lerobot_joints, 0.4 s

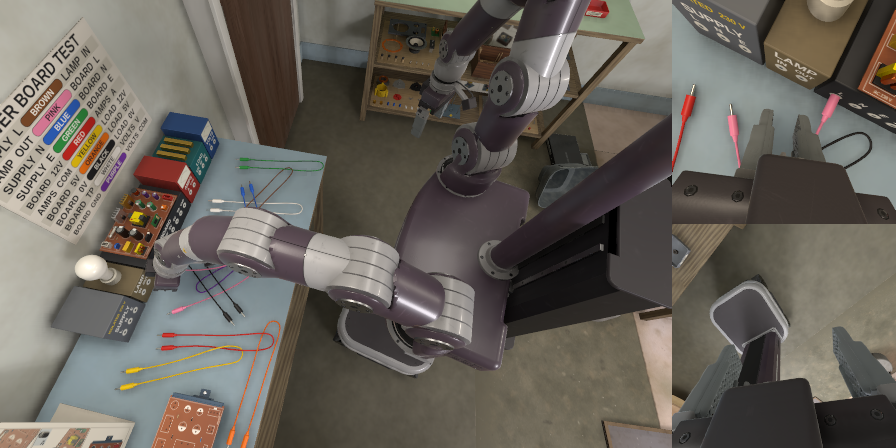R joints 52 0 7 146 0 27 -32, 190 -354 225, 0 0 -100, -34 -94 0, 94. L joints 8 60 16 61 -36 19 53, 662 313 80, 43 25 -87, 49 -87 0, 23. Torso joints 759. Base. Camera 195 350 872, 15 -42 -90, -92 -39 4
{"right_j1.pos": 52.0, "right_j2.pos": -0.2, "right_j3.pos": 7.3, "right_j4.pos": 145.6, "right_j5.pos": -0.4, "right_j6.pos": 27.1, "right_j7.pos": -31.7, "right_grip.pos": 100, "left_j1.pos": 7.9, "left_j2.pos": 59.6, "left_j3.pos": 15.9, "left_j4.pos": 61.3, "left_j5.pos": -35.5, "left_j6.pos": 18.5, "left_j7.pos": 53.1, "left_grip.pos": 24, "t1.pos": 758.5, "forward.pos": 0.0, "left.pos": 0.0, "turn_left.pos": 0.0}

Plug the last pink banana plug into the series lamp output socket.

{"right_j1.pos": 52.0, "right_j2.pos": -0.2, "right_j3.pos": 7.3, "right_j4.pos": 145.6, "right_j5.pos": -0.4, "right_j6.pos": 27.1, "right_j7.pos": -31.7, "right_grip.pos": 100, "left_j1.pos": 8.8, "left_j2.pos": 54.0, "left_j3.pos": 26.4, "left_j4.pos": 59.6, "left_j5.pos": -49.4, "left_j6.pos": 23.0, "left_j7.pos": 78.8, "left_grip.pos": 24, "t1.pos": 758.5, "forward.pos": 0.0, "left.pos": 0.0, "turn_left.pos": 0.0}
